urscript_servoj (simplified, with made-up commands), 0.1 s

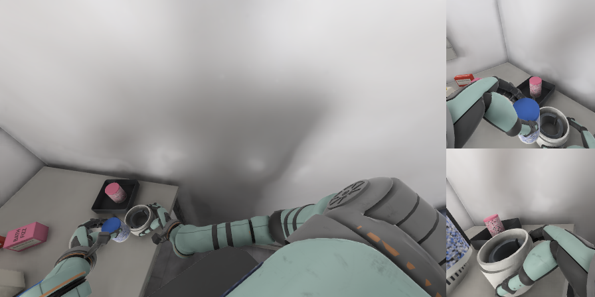R joints 16 14 -62 87 115 48 -36, 409 62 828, 43 80 -42, 88 -47 0, 81, tips 12 -8 104, 17 86 105, 4 85 106. L joints 9 37 -41 137 23 -97 133, 373 126 956, 33 -52 -79, -83 -55 1, 42, tips 13 -11 104, 18 -66 105, 3 -66 105. Torso joints 332. Base. Camera 81 -42 1461, 55 -38 -74, -54 -84 3
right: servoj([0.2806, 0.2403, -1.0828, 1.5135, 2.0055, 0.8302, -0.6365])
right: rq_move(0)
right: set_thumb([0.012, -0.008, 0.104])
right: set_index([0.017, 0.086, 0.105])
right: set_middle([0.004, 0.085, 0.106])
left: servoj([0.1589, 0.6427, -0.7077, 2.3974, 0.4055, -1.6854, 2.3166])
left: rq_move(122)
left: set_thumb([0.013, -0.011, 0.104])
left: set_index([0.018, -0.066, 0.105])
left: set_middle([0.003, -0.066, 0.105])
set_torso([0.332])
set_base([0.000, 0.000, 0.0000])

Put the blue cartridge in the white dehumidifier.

right: servoj([0.2819, 0.2403, -1.0831, 1.5151, 2.0084, 0.8331, -0.6428])
right: rq_move(43)
right: set_thumb([0.011, 0.036, 0.103])
right: set_index([0.017, 0.064, 0.108])
right: set_middle([0.003, 0.063, 0.105])
left: servoj([0.2922, 0.6716, -0.7122, 2.3455, 0.5354, -1.5884, 2.2100])
left: rq_move(168)
left: set_thumb([0.014, -0.028, 0.101])
left: set_index([0.018, -0.055, 0.104])
left: set_middle([0.003, -0.060, 0.104])
set_base([0.000, 0.000, -0.0003])
